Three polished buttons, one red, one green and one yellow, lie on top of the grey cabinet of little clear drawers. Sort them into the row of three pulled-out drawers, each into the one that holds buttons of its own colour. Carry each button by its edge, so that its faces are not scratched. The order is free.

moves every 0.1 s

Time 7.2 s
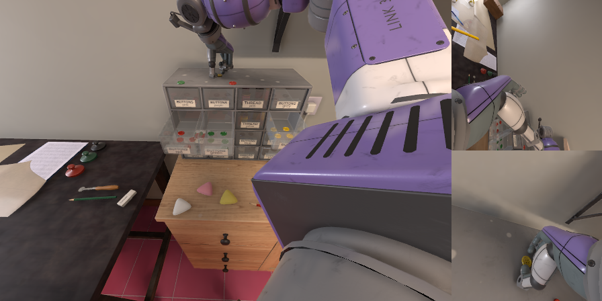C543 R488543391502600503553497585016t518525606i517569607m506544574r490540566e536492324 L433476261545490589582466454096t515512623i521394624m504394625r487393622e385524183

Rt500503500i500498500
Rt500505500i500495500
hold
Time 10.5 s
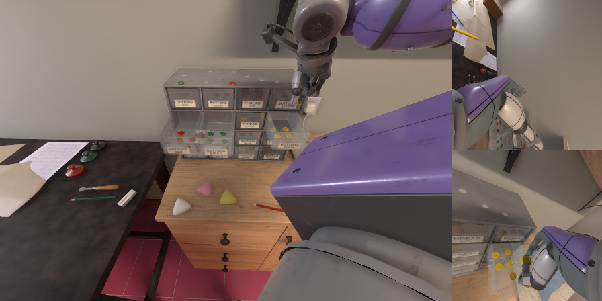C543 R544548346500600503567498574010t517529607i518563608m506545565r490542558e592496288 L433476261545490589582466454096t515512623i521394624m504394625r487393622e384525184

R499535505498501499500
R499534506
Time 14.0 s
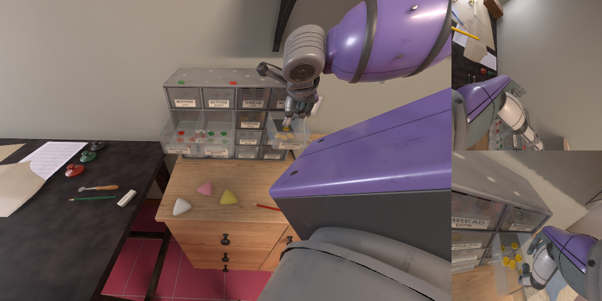C543 R544562347500600501569499573011t517528607i518566608m506544574r490540566e591498292 L433476260545490589582466454096t515512623i521394624m504394625r487393622e385524183

R500456493t500496500i499503500
R497455496500499500500
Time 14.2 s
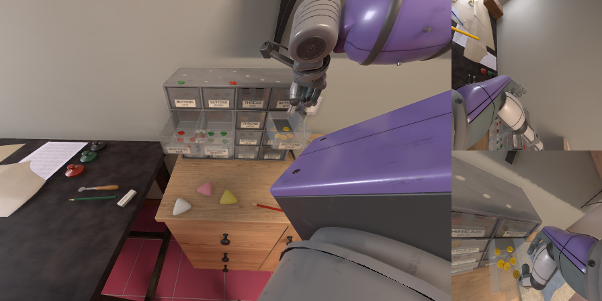C543 R544552346500600502568499573014t517526607i517568608m506544574r490540566e592495288 L433476260545490589582466454096t515512623i521394624m504394625r487393622e385524184

R484461505
R469470514500499499500e473476519
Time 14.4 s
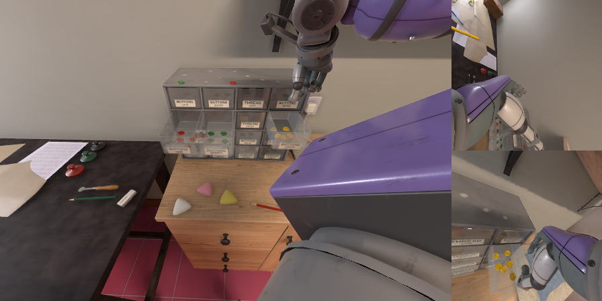C543 R541543346500600502568498574017t517525607i517569608m506544574r490540566e590493289 L433476260545490589582466454096t515512623i521394624m504394625r487393622e385524184

R459484522500498499500e462472526
R454493525e459478530
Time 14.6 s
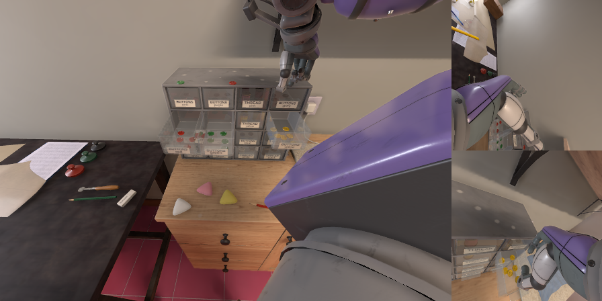C543 R533538350501600502567498574017t517524607i517569608m506544574r490540566e581487294 L433476261545490589582466454096t515512623i521394624m504394625r487393622e385524184

R452498526501499500500e456485532
R453500526501498500500e456490530
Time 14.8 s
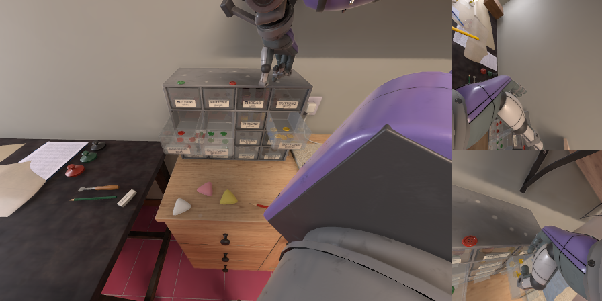C543 R522537356502600502566497575017t517524607i517569608m506544574r490540566e572483301 L433476261545490589582466454096t515512623i521394624m504394625r487393622e385524184

R454501526e454491526
R455501525501499500500e453491521
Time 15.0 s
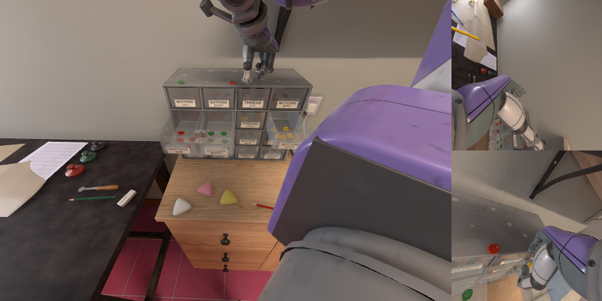C543 R512537361502600502565497576017t517524607i517569608m506544574r490540566e561480307 L433476260545490589582466454096t515512623i521394624m504394625r487393622e385524183

R462503521500499500500e462498518
R469504517500498501500e472505517
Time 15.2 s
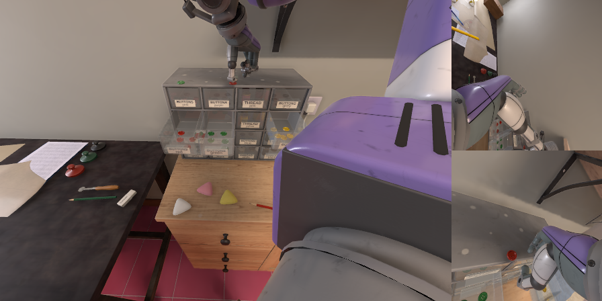C543 R505538365503600502565497576017t517524607i517569608m506544574r490540566e552480311 L433476261545490589582466454096t515512623i521394624m504394625r487393622e385524183

R484503510501499501500e487505510
Re497503504
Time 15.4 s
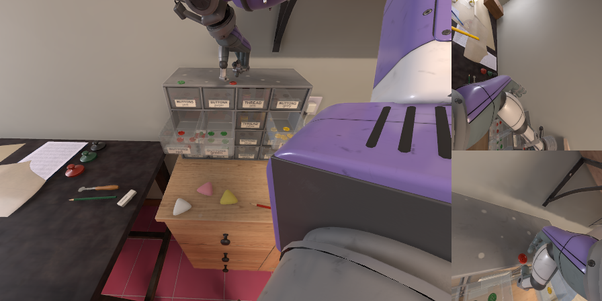C543 R499539368502600502564497577017t517524607i517569608m506544574r490540566e548481313 L433476261545490589582466454096t515512623i521394624m504394625r487393622e385524183

hold
hold
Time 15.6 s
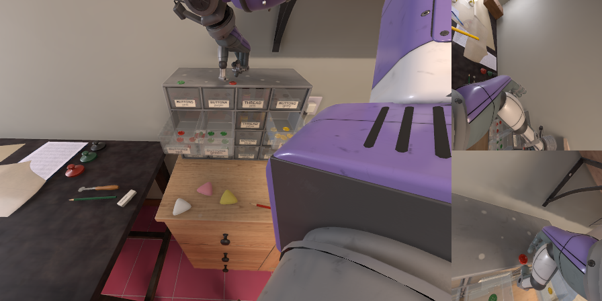C543 R499539368502600502564497577017t517524607i517569608m506544574r490540566e548481313 L433476261545490589582466454096t515512623i521394624m504394625r487393622e385524183

R502504504
R503508507
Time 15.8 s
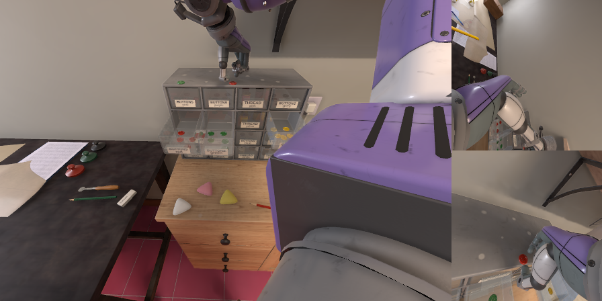C543 R499539369502600503564497577017t517524607i517569608m506544574r490540566e549481314 L433476261545490589582466454096t515512623i521394624m504394625r487393622e385524184

R504509506
R503507504
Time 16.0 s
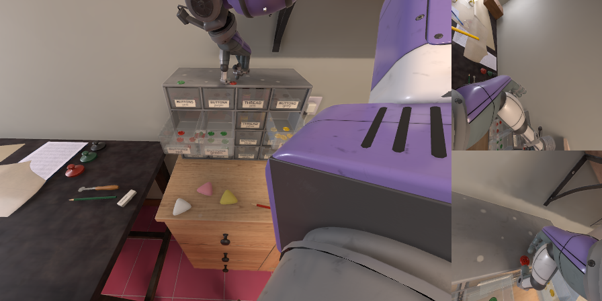C543 R500541370502600502564497577017t517524607i517569608m506544574r490540566e549482314 L433476261545490589582466454096t515512623i521394624m504394625r487393622e385524183

R501506502
R500505500
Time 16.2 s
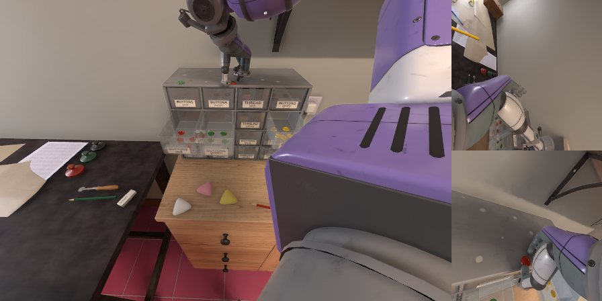C543 R500543371502600503564497577017t517524607i517569608m506544574r490540566e549483315 L433476261545490589582466454096t515512623i521394624m504394625r487393622e385524184

hold
hold
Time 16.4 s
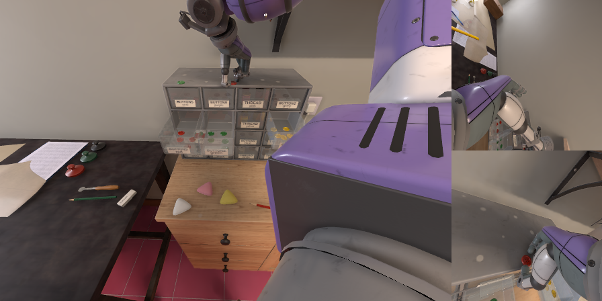C543 R500543371502600503564497577017t517525607i517569608m506544574r490540566e549483315 L433476261545490589582466454096t515512623i521394624m504394625r487393622e385524184

Rt500503500i500497500
Rt501505500i501495500
Ri501495500
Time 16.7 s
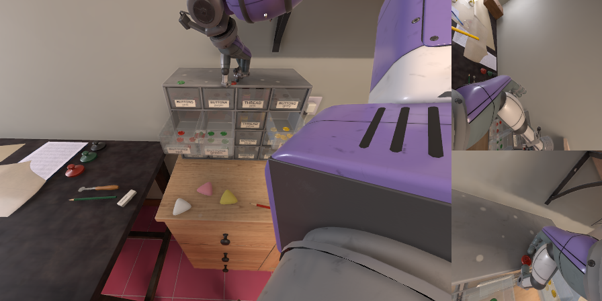C543 R500543371502600503564497577014t517527607i517567608m506544574r490540566e549483315 L433476261545490589582466454096t515512623i521394624m504394625r487393622e385524184

Rt500503500i500495500
Ri500495500
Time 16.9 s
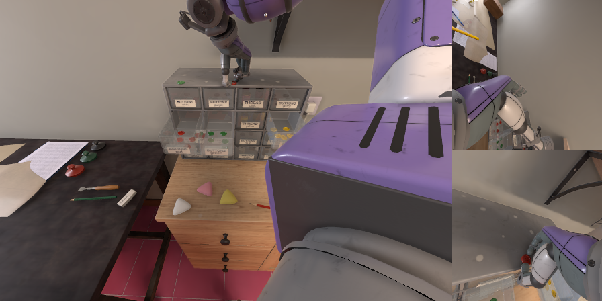C543 R500543371502600503564497577010t518528607i518565608m506544574r490540566e549483315 L433476261545490589582466454096t515512623i521394624m504394625r487393622e385524184

Rt499498499i500498499
Rt500501499i501497498m500500498r500500498
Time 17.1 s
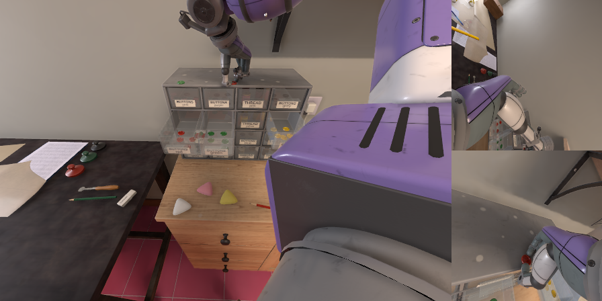C543 R500543371502600503564497577011t517528607i518564608m506544574r490540566e549483315 L433476261545490589582466454096t515512623i521394624m504394625r487393622e385524184

Rt500502498m500500497r500500497
Rt501505499i501496499m500500497
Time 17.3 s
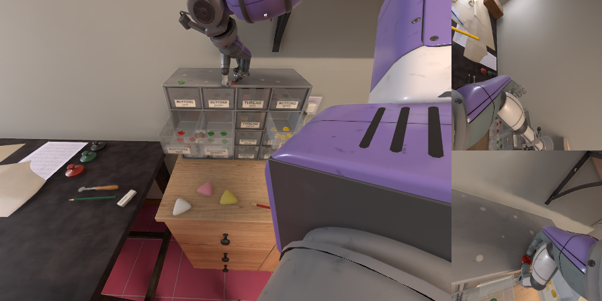C543 R500543371502600503564497577010t517528606i518563607m506544572r490540564e549483315 L433476261545490589582466454096t515512623i521394624m504394625r487393622e385524183

R500496500m500500497r500500497
R500493501t500503499m500500497r500500497
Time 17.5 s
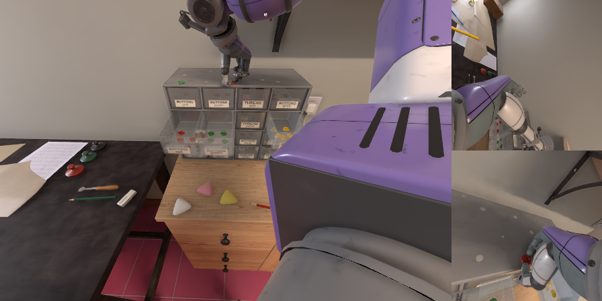C543 R500542371502600503564497577010t518529606i518563608m506544571r490540563e549483315 L433476261545490589582466454096t515512623i521394624m504394625r487393622e385524184

R500491501t500504498i500495498m500500497
R500491500m500500497r500500497
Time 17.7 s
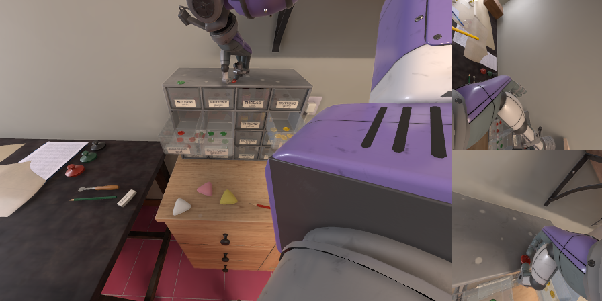C543 R500541371502600502564497577009t518529606i518563608m506544569r490540561e549482314 L433476261545490589582466454096t515512623i521394624m504394625r487393622e385524183

hold
R499498500t500503499m500500497r500501498
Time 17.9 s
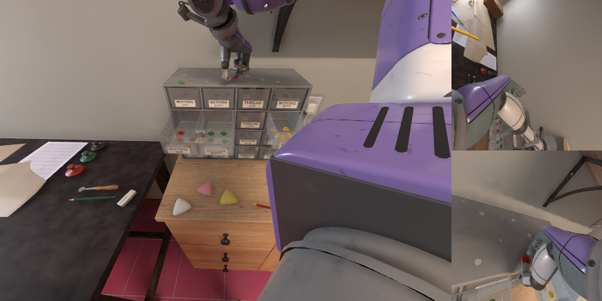C543 R500539371502600503564497577009t518529606i518564608m506544567r490540559e549482314 L433476261545490589582466454096t515512623i521394624m504394625r487393622e385524184

hold
R500500500
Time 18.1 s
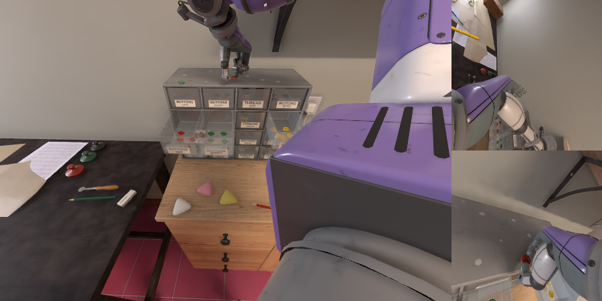C543 R500539371502600503564497577009t518529607i518563608m506544565r490541558e549482314 L433476261545490589582466454096t515512623i521394624m504394625r487393622e385524183

R498500499500499500500t500503498m500501499r500501499
R489499493500495500500
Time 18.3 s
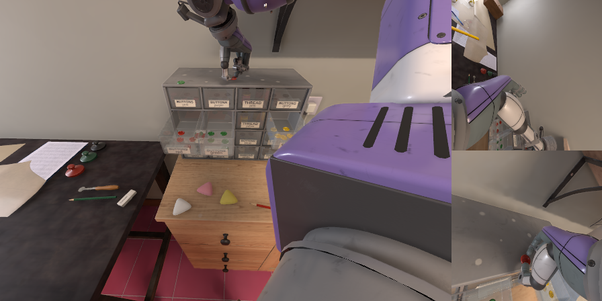C543 R500539371502600503564497577009t518529607i518563608m506544565r490541558e549482314 L433476261545490589582466454096t515512623i521394624m504394625r487393622e385524183

R477498487499490499500e494501503
R466498481499486499500e491503506
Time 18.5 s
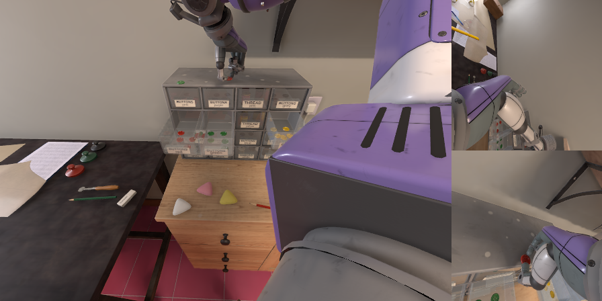C543 R495539368502600502558497582009t518529607i518563608m506545564r490542557e547482314 L433476261545490589582466454096t515512623i521394624m504394625r487393622e385524184

R460499478499484500500e487500504
R458499476498483500500e485501505
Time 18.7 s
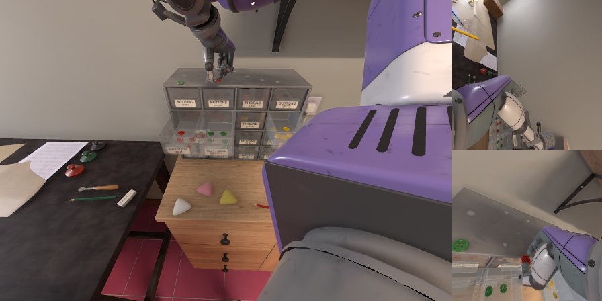C543 R486538363503600502547497588010t518529607i518563608m506545564r490542557e544482315 L433476261545490589582466454096t515512623i521394624m504394625r487393622e385524183

R457500475498482500500e484506509
R457502475498482501500e482507509
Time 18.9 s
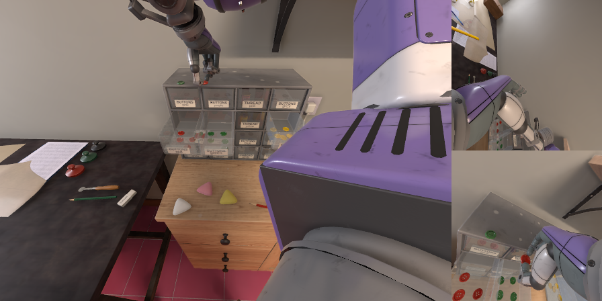C543 R479538359503600501538498592010t518529607i518563608m506545564r490542557e540483317 L433476261545490589582466454096t515512623i521394624m504394625r487393622e385524183

R458504477498483501500e480507508
R460512478499482500500e480509509
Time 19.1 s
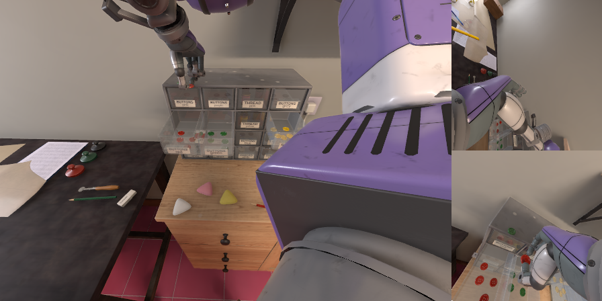C543 R470539353502600500525499597010t518529607i518563608m506545564r490542557e536484319 L433476261545490589582466454096t515512623i521394624m504394625r487393622e385524183

R466520481499483500500e484514512
R480530488498486501500e494520515
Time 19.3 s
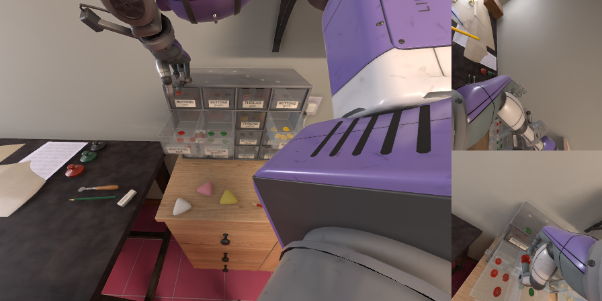C543 R460543348503600500509500600010t518529607i518563608m506545564r490542557e532487321 L433476261545490589582466454096t515512623i521394624m504394625r487393622e385524184

R493538496498489501500e502521514
R500539501499493501500e502518511
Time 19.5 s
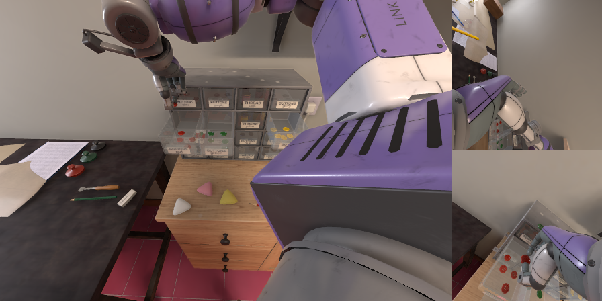C543 R458551346503600499500501600010t518529607i518563608m506545564r490542557e532491324 L433476261545490589582466454096t515512623i521394624m504394625r487393622e385524183

R502536502e500515509
R502531502
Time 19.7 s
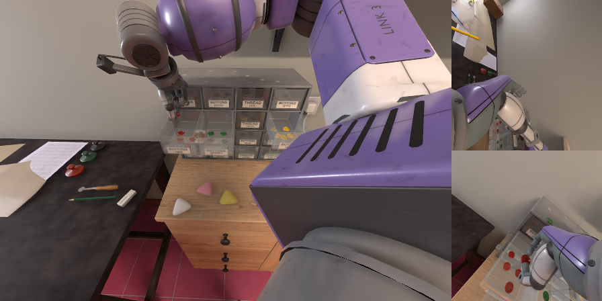C543 R458558347503600499498502600009t518529607i518563608m506545564r490542557e532495326 L433476260545490589582466454096t515512623i521394624m504394625r487393622e385524183

R502529502500500500500
R502526503
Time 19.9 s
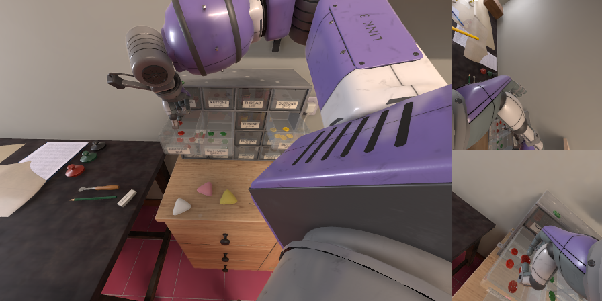C543 R458566347503600498498502600009t518529607i518563608m506545564r490542557e531497328 L433477261545490589582466454096t515512623i521394624m504394625r487393622e385524183

R501522503500499500500
R502520502
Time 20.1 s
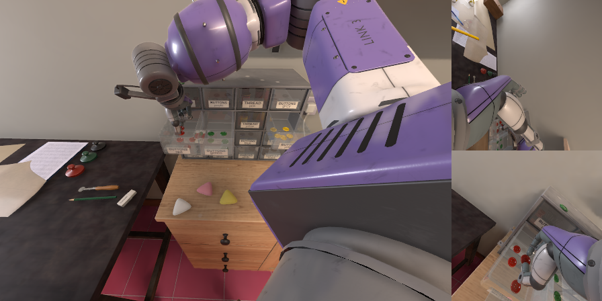C543 R459571348503600499497502600009t518529607i518563608m506545564r490542557e530499328 L433476261545490589582466454096t515512623i521394624m504394625r487393622e385524183

R503518501
R502515500
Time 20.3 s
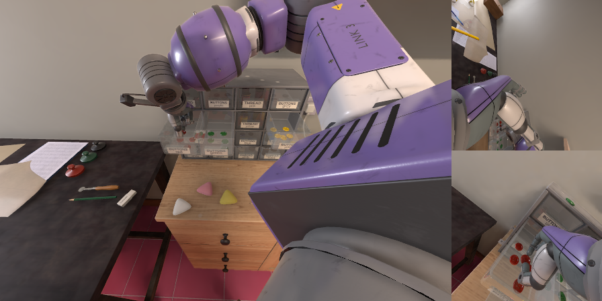C543 R459575348503600499497502600009t518529607i518563608m506545564r490542557e530500329 L433476261545490589582466454096t515512623i521394624m504394625r487393622e385524183

R502515500499500500500
R502513500e502508504
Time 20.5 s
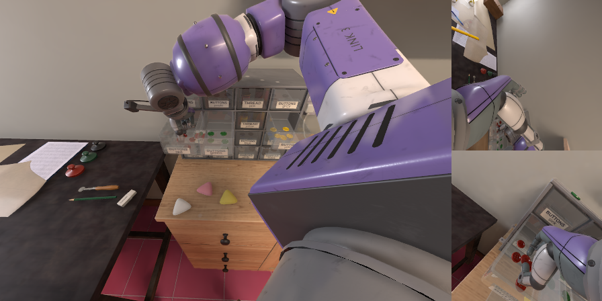C543 R460579348503600498497502600009t518529607i518563608m506545564r490542557e529502330 L433476261545490589582466454096t515512623i521394624m504394625r487393622e385524183

R502510500
hold
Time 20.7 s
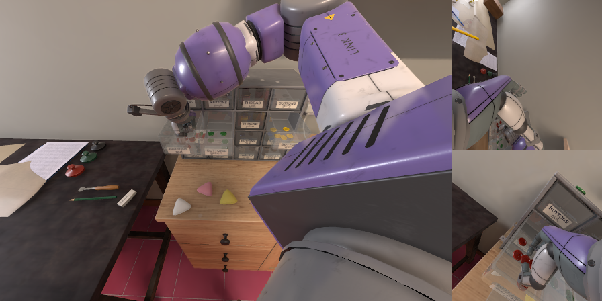C543 R460581348503600498497503600009t518529607i518563608m506545564r490542557e530503331 L433476261545490589582466454096t515512623i521394624m504394625r487393622e385524183

R501501500
hold
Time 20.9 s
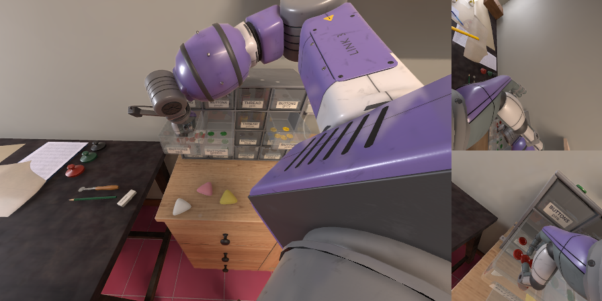C543 R460581348503600498497502600009t518529607i518563608m506545564r490542557e530503331 L433476261545490589582466454096t515512623i521394624m504394625r487393622e385524183

hold
hold
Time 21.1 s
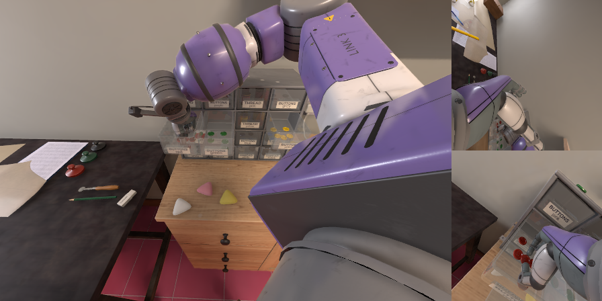C543 R460581348503600498497502600009t518529607i518563608m506545564r490542557e530503331 L433476261545490589582466454096t515512623i521394624m504394625r487393622e385524183

Rt499502498i501496498
Rt499501500i500499500
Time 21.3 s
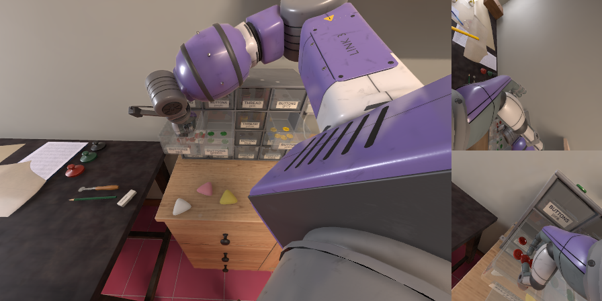C543 R460581348503600498497502600009t518529607i518563608m506545564r490542557e530503331 L433476261545490589582466454096t515512623i521394624m504394625r487393622e385524183

Rt500499500i500501500
Rt500498500
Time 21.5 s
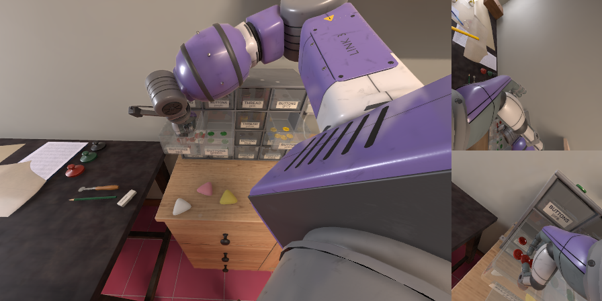C543 R460581348503600498497502600010t518529607i518563608m506545564r490542557e530503331 L433476261545490589582466454096t515512623i521394624m504394625r487393622e385524183

Ri500502500
Rt500499500i500502500m500499503r500499503
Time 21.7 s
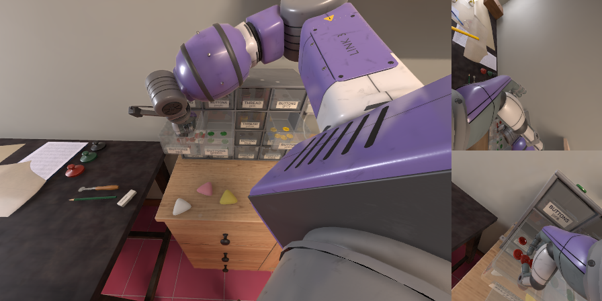C543 R460581348503600498497502600011t518528607i518564608m506545564r490542557e530503331 L433476261545490589582466454096t515512623i521394624m504394625r487393622e385524183

Rt500501500m500500506r500499505
Rt500501500m500499507r500498506
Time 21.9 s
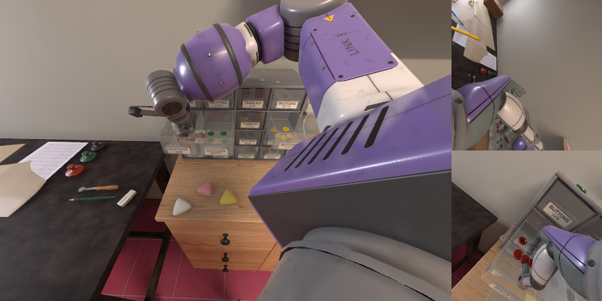C543 R460581348503600498497502600012t518527607i518566608m506544567r490541560e530503331 L433476261545490589582466454096t515512623i521394624m504394625r487393622e385524183

Rm500500506r500499505
Rm500500504r500500504
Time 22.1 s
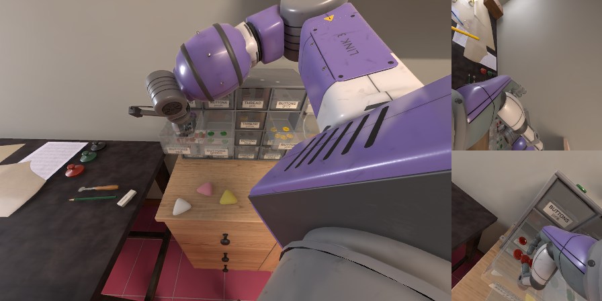C543 R460581348503600498497502600011t518528607i518566608m506544571r490540563e530503331 L433476261545490589582466454096t515512623i521394624m504394625r487393622e385524183

hold
R499499500m500500502
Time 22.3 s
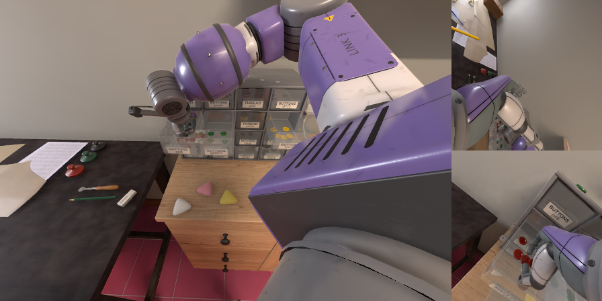C543 R460581348503600498497502600011t518528607i518566608m506544573r490540565e530503331 L433476261545490589582466454096t515512623i521394624m504394625r487393622e385524183

R498493500
R497486500
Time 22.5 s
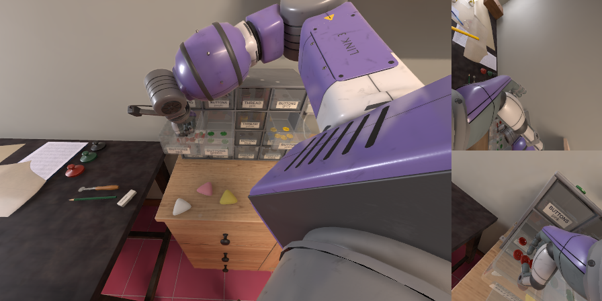C543 R460581348503600498497503600011t518528607i518566608m506544574r490541566e530503330 L433476261545490589582466454096t515512623i521394624m504394625r487393622e385524183

R497481500
R497478499
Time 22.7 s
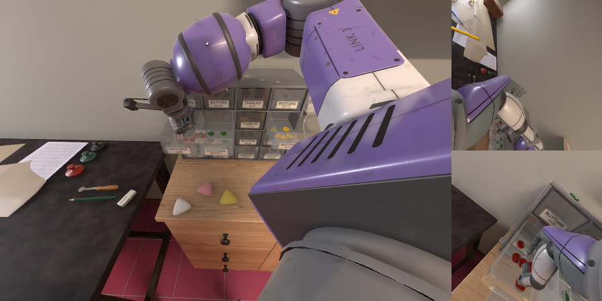C543 R459576348503600498497502600011t518528607i518566608m506544574r490541566e530501330 L433476261545490589582466454096t515512623i521394624m504394625r487393622e385524183

R497476499
R498473498501501500500
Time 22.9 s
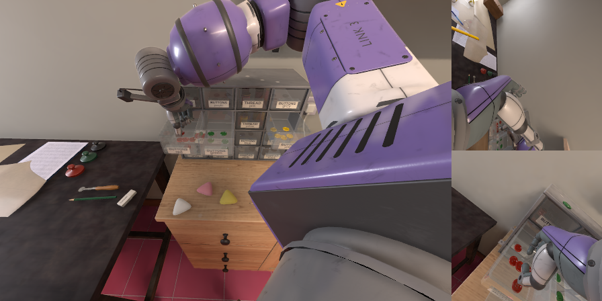C543 R459571348503600498497502600011t518528607i518566608m506544574r490541566e530499328 L433476261545490589582466454096t515512623i521394624m504394625r487393622e385524183

R498467497e503489494
R498463497t499497500i499502500e505489494
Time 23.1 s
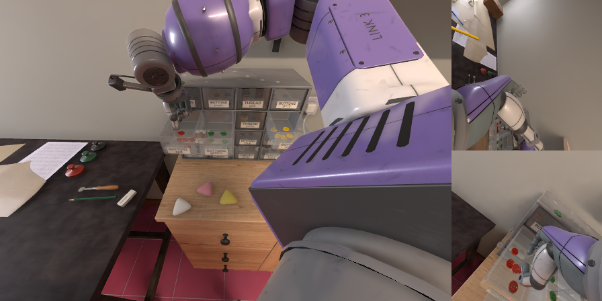C543 R458566347503600499498501600011t518528607i518566608m506544574r490541566e531496327 L433476261545490589582466454096t515512623i521394624m504394625r487393622e385524183

R499461498500499500500t499496500i499503500e506488493
R499460499500497500500i499503499
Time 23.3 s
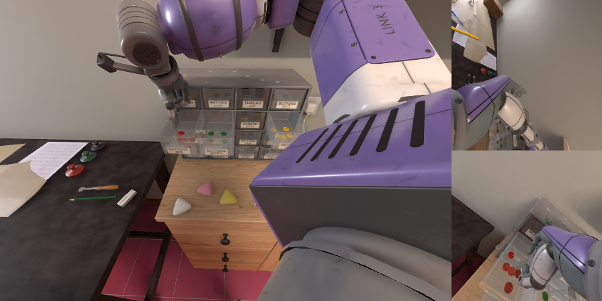C543 R458555347502600499497501600014t517526607i517568608m506544574r490541566e533493325 L433476261545490589582466454096t515512623i521394624m504394625r487393622e385524183

R499466501500492500500i500502499
R499469504501486501500
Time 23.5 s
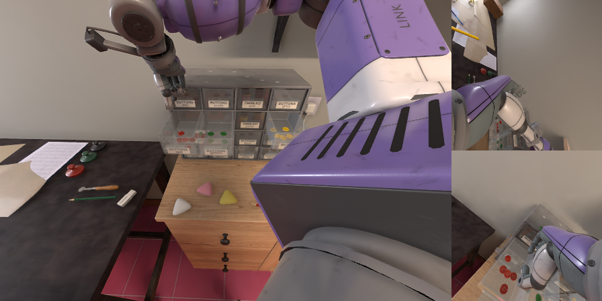C543 R458547347502600499492501600016t517525607i517569608m506544574r490541566e534491324 L433477261545490589582466454096t515512623i521394624m504394625r487393622e385524183

R501476512501484501500
R503482521501484501500
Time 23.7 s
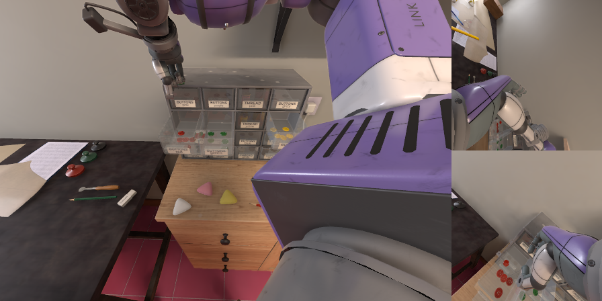C543 R458541349502600500479500598017t517524607i517570607m506544574r490541566e538491324 L433477261545490589582466454096t515512623i521394624m504394625r487393622e385524183

R503489527501484502500
R503495530501483502500
